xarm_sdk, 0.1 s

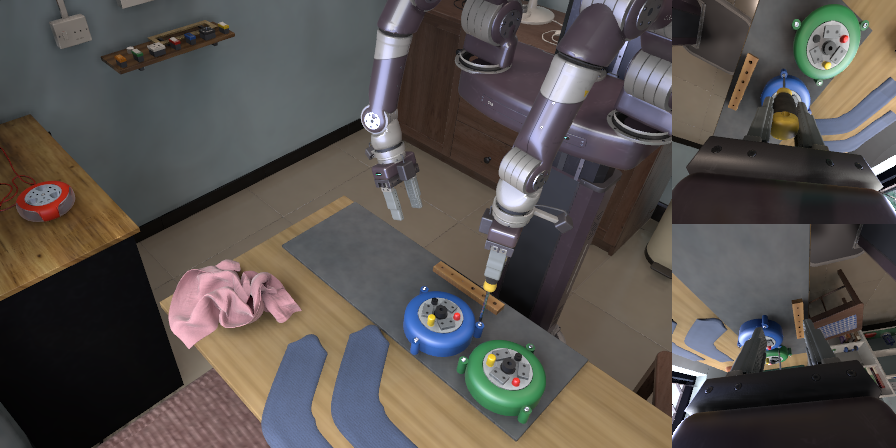R 361 -129 165, -1 45 -89, -100 0 1, 52. L 414 141 223, 2 -1 -100, 94 35 1, 31. Base. Camera 1125 474 976, -50 -55 -67, -74 67 0
right.set_servo_cartesian([361.5, -128.9, 165.0, 179.2, 26.7, -90.5])
right.set_gripper_position(475)
left.set_servo_cartesian([414.5, 141.4, 223.1, 179.3, 0.6, 110.2])
left.set_gripper_position(283)
base.move(0.0, 0.0, 0.0)

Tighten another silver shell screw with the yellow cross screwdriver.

right.set_servo_cartesian([360.4, -128.9, 165.4, 179.3, 26.7, -90.5])
left.set_servo_cartesian([420.5, 138.0, 236.3, 179.3, 0.6, 124.2])
left.set_gripper_position(133)
base.move(0.1, 0.0, 0.0)
